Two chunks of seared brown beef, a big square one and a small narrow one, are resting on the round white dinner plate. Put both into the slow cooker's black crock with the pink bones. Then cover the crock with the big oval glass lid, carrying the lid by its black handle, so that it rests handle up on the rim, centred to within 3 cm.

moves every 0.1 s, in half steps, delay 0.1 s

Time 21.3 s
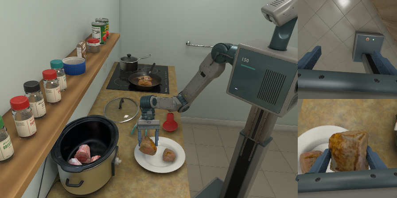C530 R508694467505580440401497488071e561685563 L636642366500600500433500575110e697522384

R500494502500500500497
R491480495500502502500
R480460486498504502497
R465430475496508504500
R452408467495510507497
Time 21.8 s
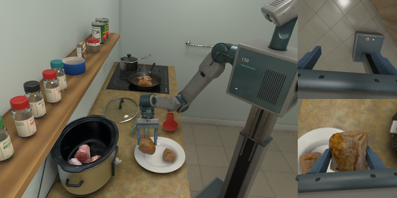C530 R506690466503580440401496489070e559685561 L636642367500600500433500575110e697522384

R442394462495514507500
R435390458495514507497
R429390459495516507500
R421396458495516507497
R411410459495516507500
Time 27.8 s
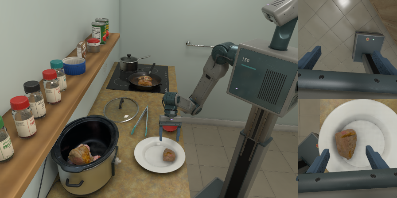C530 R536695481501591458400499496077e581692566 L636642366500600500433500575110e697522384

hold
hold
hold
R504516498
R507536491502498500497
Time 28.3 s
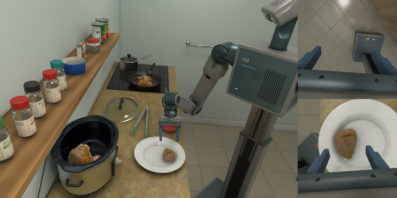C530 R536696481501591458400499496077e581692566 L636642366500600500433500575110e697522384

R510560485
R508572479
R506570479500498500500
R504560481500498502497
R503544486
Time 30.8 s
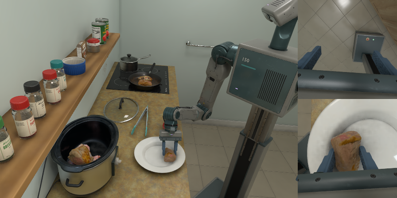C530 R537714475501591459400499494048e596695558 L636642366500600500433500575110e696522384

R500500502500500500497
hold
R500500502500500500497
hold
R500500502500500500497
R500498502
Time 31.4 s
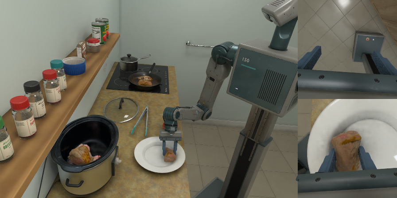C530 R537714475501591459400499494045e595695558 L636642366500600500433500575110e697522384

R494486499500500500497
R485472495
R469452489500500500497
R456436484500502502500
R444424480500504502497
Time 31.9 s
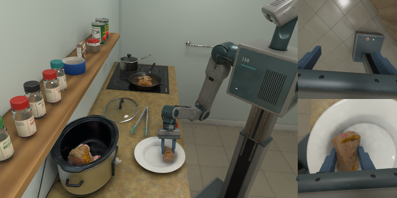C530 R534710473501591459400499494043e592695557 L636642366500600500433500575110e697522384

R437424478500504504500
R444434482498504504497
R458450486498502504500
R475470495500502502497
R490484499500500502500
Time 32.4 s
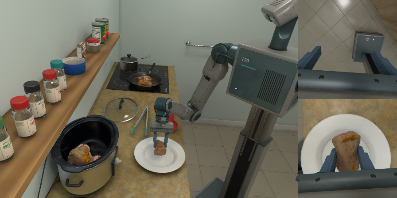C530 R523696469498591459400496497041e577693550 L636642366500600500433500575110e697522384

R498494502500500500497
hold
R502498502498500500497
hold
hold
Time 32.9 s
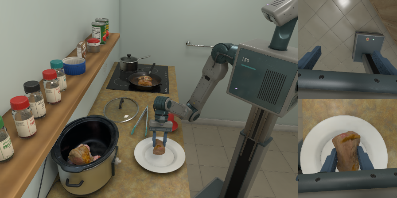C530 R522696469498591459400496497040e575692549 L636642366500600500433500575110e697522384

R486482497500502502497
R467466491500502504500
R442442482501504506500
R423426478499506506500
R409412475499508508500
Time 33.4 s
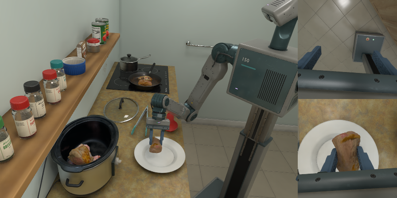C530 R516690467495591459400494498040e570691546 L636642366500600500433500575110e697522384

R403406476499508510500
R401406476499510510500
R401406476497510510500
R399410476497512510497
R395414477497512512500
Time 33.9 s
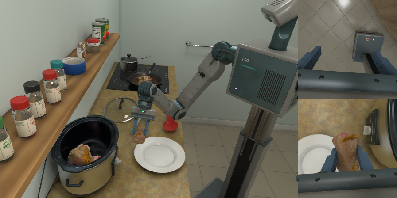C530 R494671461486590459401487505040e550681535 L636642366500600500433500575110e697522384

R387428480499512512500
R379444480499512512500
R372466483501514512500
R370488485501516512500
R374518489501516510500
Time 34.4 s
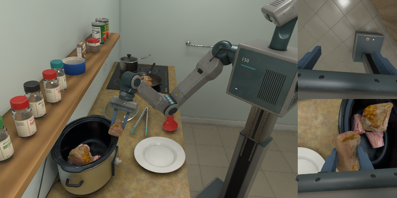C530 R469659456476589461403480514039e535668526 L636642366500600500433500575110e697522384

R383546492503514508500
R393572499504514504500
R404586504506512499500
R416588507506512497500
R430582505506508497500
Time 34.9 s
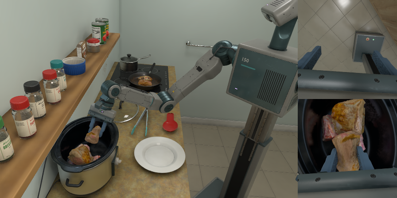C530 R444671455470589466405477523039e529660521 L636642366500600500433500575110e697522384

R448570501504506498500
R462558500504504498500
R474544499
R484532498502502500521
R492520497
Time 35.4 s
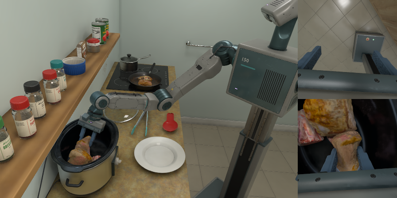C530 R434684455471591470406478526039e526655517 L636642367500600500433500575110e697522384

hold
hold
hold
hold
hold
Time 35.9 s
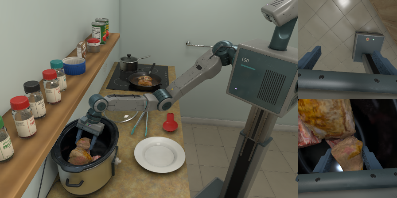C530 R433687454471591471406478526060e525654516 L636642366500600500433500575110e697522384

hold
R502496504
hold
R498498502
hold
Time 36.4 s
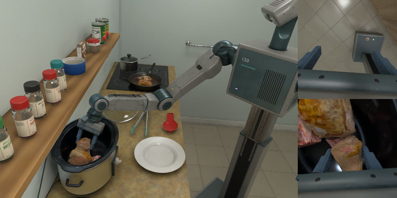C530 R433686454470591471406478526060e525654516 L636642367500600500433500575110e697522384

hold
hold
hold
R511482511502502504500
R518466522503504506500
R530440541507506511500
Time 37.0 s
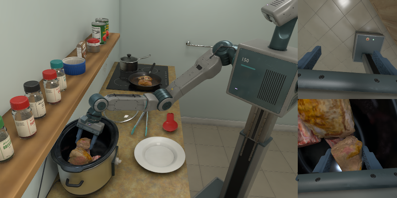C530 R433686455470591471406478526060e526654517 L636642367500600500433500575110e697522384

R536422559509506513500
R542408576514508517500
R544404590516510518500
R543406600520510520500
R539414609522512518500
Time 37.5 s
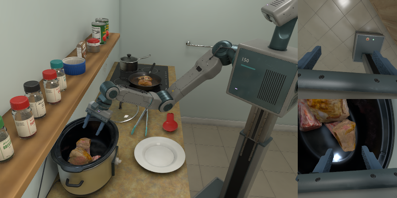C530 R440670467459589480411466529060e529661526 L636642366500600500433500575110e697522384

R537434621526512515500
R536454631528512513497
R539482639529512509500
R539502641529514507494
R539522641531514505500
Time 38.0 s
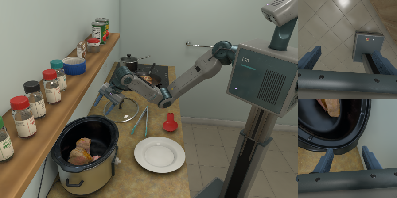C530 R448658492448585499418450528060e530665542 L636642366500600500433500575110e697522384

R539536639531512505492
R538544635533512505500
R540548633532512503493
R540552631532512503500
R539554629530512501500
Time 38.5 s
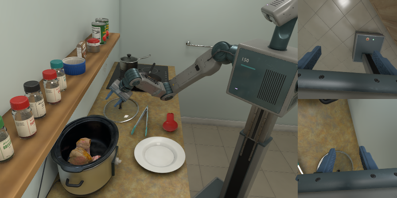C530 R456665521446581523423441523050e536667568 L636642367500600500433500575110e697522384

R539556629530512501500
R539556627530512501496
R539556627532510501500
R537556625530510501500
R531556625530510501500
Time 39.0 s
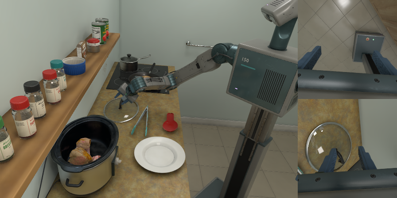C530 R464678549448572546425436516046e544662594 L636642367500600500433500575110e697522384

R525556620526508501500
R517548603522506502500
R512536577516504500497
R507520546508504499497
R504508522504502500497
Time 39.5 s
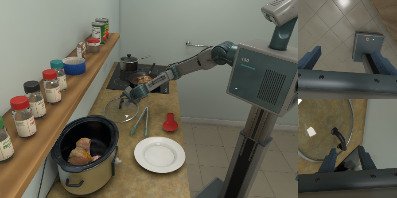C530 R469689572450561561426433507046e551652611 L636642367500600500433500575110e697522384

R503500506500502500497
R504498500500500500500
hold
hold
hold
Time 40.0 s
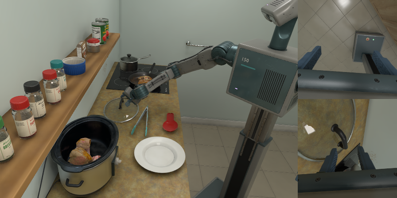C530 R469691575451561562426433507043e551651612 L636642367500600500433500575110e696522384

hold
hold
hold
R502498498
hold
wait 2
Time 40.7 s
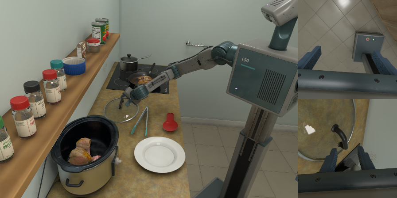C530 R469691574451561562426433507043e551651612 L636642367500600500433500575110e697522384

R498510516500500502500
R491524533502500502500
R480540554
R470548563502500502500
R468546562
R473538551
